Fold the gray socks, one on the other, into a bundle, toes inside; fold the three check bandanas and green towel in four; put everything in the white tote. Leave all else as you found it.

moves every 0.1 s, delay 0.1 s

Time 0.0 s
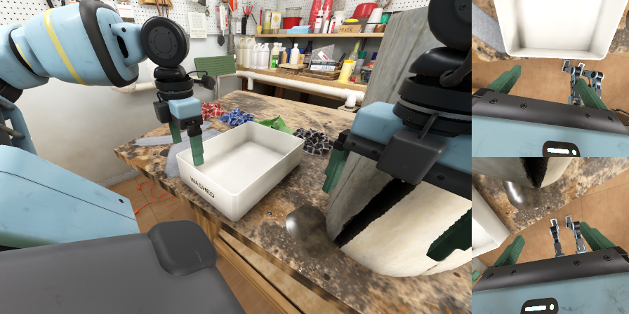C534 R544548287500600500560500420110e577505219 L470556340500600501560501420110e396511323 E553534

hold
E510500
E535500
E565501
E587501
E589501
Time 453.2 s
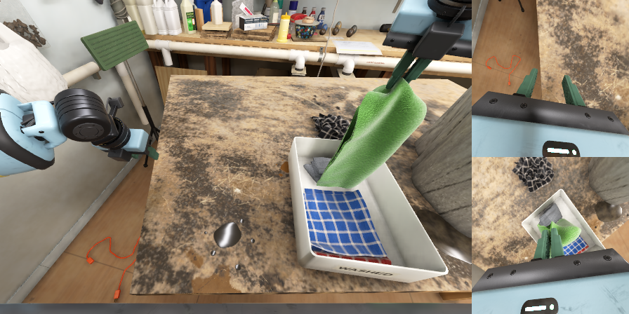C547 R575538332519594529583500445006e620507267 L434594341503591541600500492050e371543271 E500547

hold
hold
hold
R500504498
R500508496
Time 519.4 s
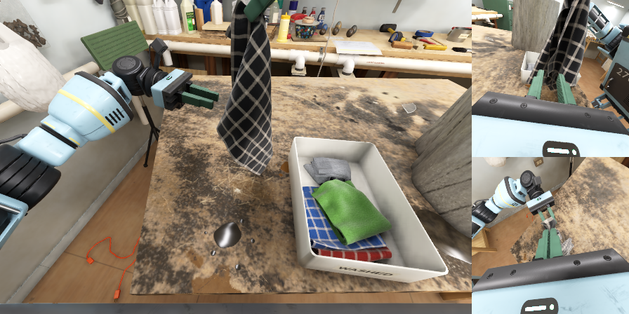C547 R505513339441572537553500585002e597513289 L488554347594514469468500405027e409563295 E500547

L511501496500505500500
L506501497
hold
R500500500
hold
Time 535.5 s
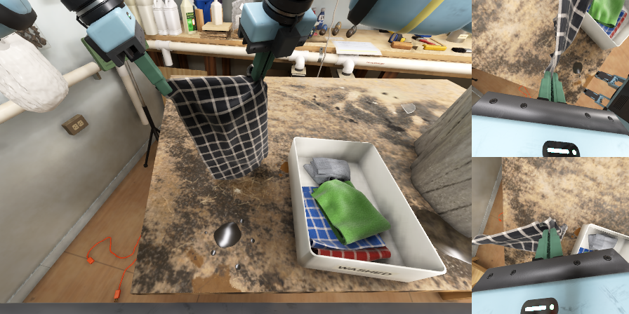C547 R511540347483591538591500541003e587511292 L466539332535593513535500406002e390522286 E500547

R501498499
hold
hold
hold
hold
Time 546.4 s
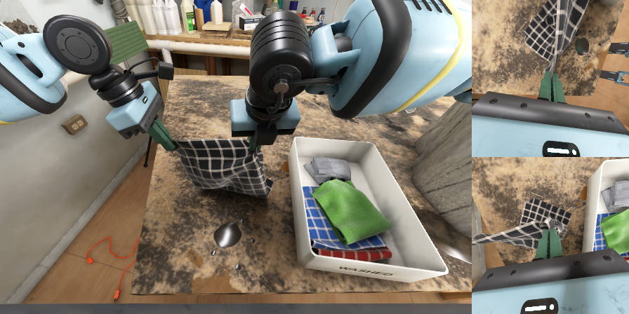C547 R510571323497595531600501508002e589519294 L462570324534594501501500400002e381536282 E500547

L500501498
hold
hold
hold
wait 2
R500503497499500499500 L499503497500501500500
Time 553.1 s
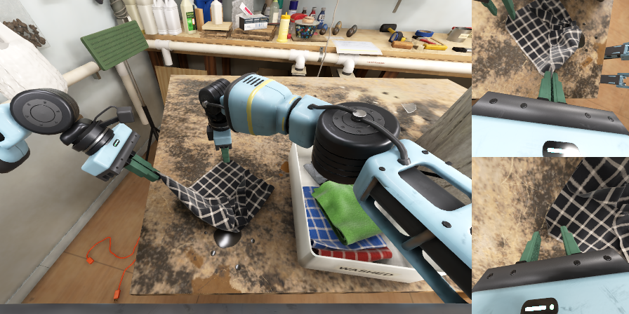C547 R492611355506600500505500400040e542546300 L451586315553585500500500400002e366548263 E500547

R501512501
R501512501
R501510501
R500508500
hold
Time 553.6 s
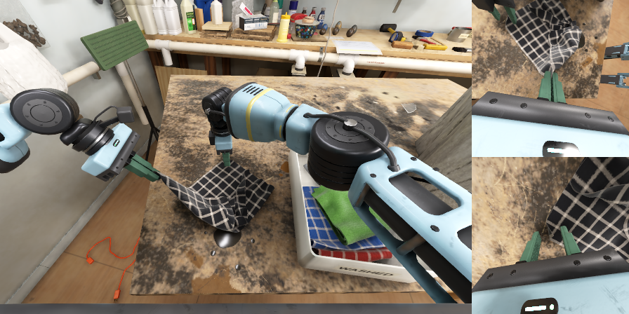C547 R492617355506600501504500400040e541549299 L451586315553585500500500400002e366548263 E500547

hold
hold
R500501500
R500503500
R500504500
R500503500
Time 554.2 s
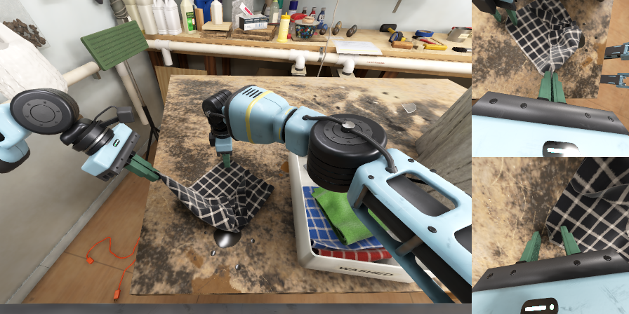C547 R492618355506600501504500400040e541550299 L451586315553585500500500400002e366548263 E500547

R500503500
R500503500500500501500
R500504500
R501504500
hold
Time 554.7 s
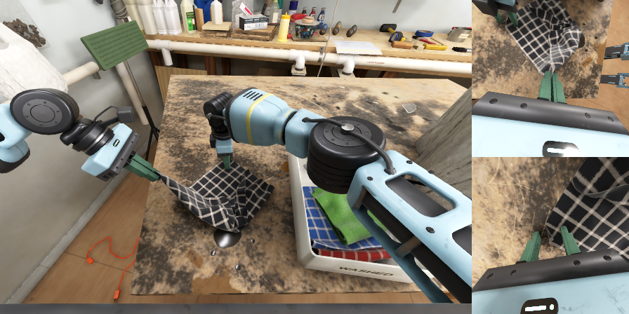C547 R492619355505600501504500400040e541551299 L451586315553585500500500400002e366548263 E500547

R500500500
hold
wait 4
R501499501500501499500
R501497502
hold
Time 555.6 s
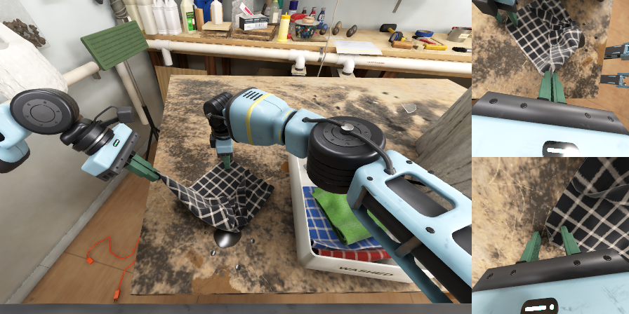C547 R492619355506600500503500400040e540550299 L451586315553585500500500400002e366548263 E500547

hold
hold
R500500500500500500492
hold
R500500500500500500492
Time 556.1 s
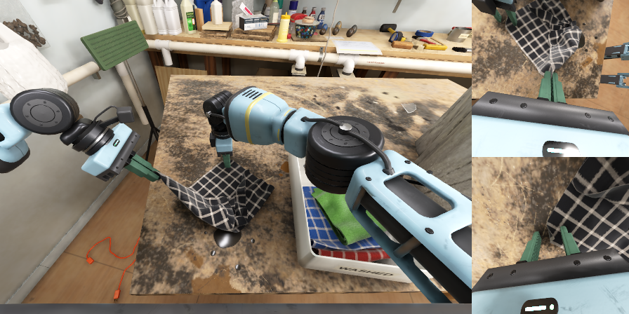C547 R492619355506600500503500400032e540550299 L451586315553585500500500400002e366548263 E500547

hold
R500500500500500500492
hold
R500500500500500500493
hold
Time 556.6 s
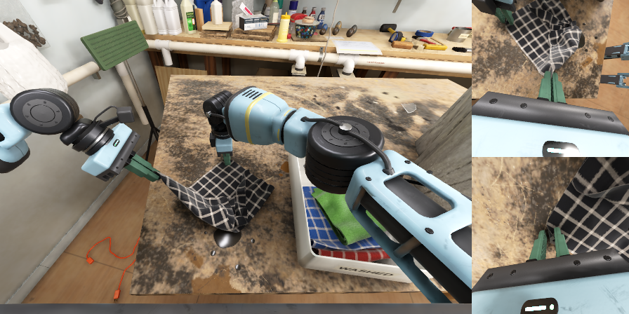C547 R492619355506600500503500400011e540550299 L451586315553585500500500400002e366548263 E500547

R500500500500500500496
hold
R500500500500500500497
hold
hold
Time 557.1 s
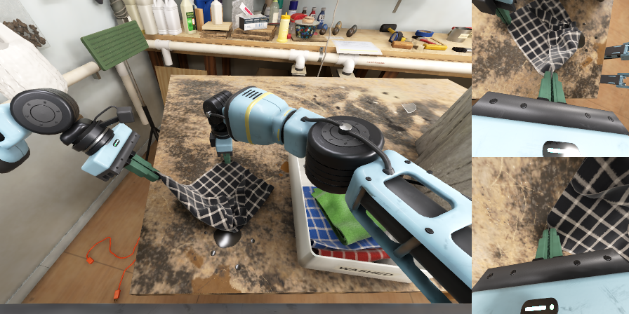C547 R492619355506600500504500400002e540550299 L451586315553585500500500400002e366548263 E500547

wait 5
R501493499501499500500 L500495501500498500500
R503485499501497500500 L499489503500495501500
R505477498502496500500 L498484504500492502500
R506473497503495499500 L498481504500491502500
R507470497503495499500 L498480504499491502500
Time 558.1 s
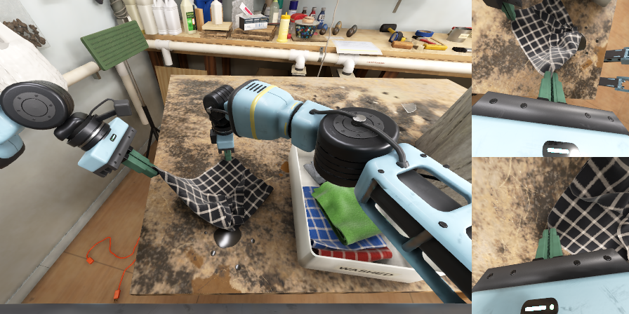C547 R494611355506600503508503400002e547544301 L451581316552585505509500400002e365545263 E500547

R506471496503495499500 L498480505499490502500
R507472496503493499500 L498481506500489501500
R507472496502492499500 L498482506500488501500
R508472496502492499500 L497482506499488502500
R509472496502491499500 L497481506499487502500
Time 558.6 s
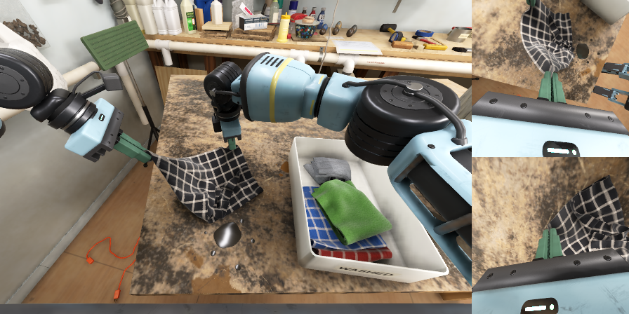C547 R497596353507599510520508402002e556534302 L450570319547587514529500404002e366541264 E500547

R509472496502491499500 L497482506499487501500
R509472496502491499500 L497483506499487501500
R509472496502491499500 L496482506499487502500e502487502
R509472495502491499500 L497482506499487502500
R510472495502491499500 L497483506500487502500
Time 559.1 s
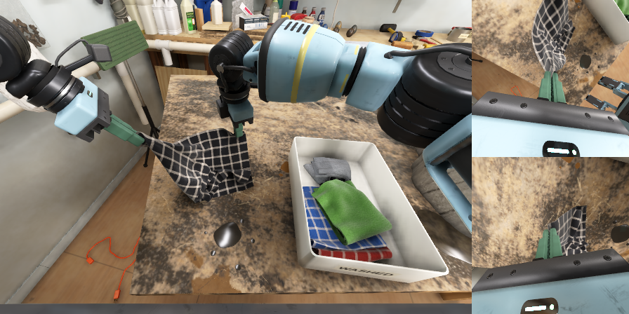C547 R502582351507599514535511407002e563526301 L448561322541588522549499413002e367537265 E500547

R510472495502490499500 L497484506500486501500
R509472494502490499500 L497483506499486501500
R509473494502491499500 L497482507499487502500
R509473493502492499500 L498482507499486502500
R509472493501492499500 L498482507499485501500
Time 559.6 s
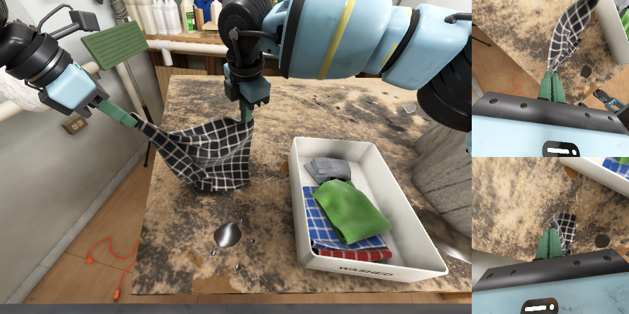C547 R507566348505598520552515416002e572517298 L446551326531590531571500430002e371530269 E500547

R508471492502492500500 L498482507499484501500
R508471491502493500500 L498482507499484501500
R509472490502493500500 L498482508499484501500
R509472490502493500500 L498482508499484501500e510484506
R509473490502493499500e510485491 L498483508498483501500e511483506
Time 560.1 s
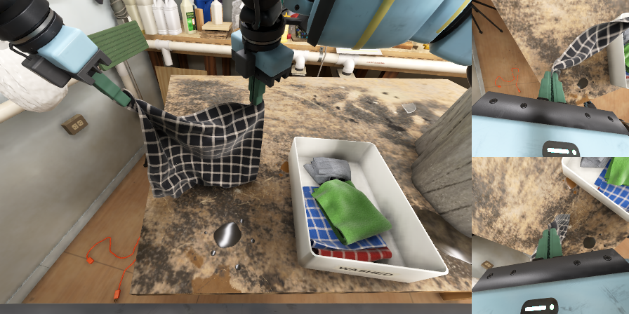C547 R512550343502597524563517425002e579510294 L445541330519591537589500454002e376523273 E500547

R508474491501493499500e508485491 L498484508499484501500
R507476491501493500500 L498486507499484501500
R506477491501494500500 L498486507499484500500
R506480491501496500500 L499488508499483500500
R506483492 L498489507499484501500
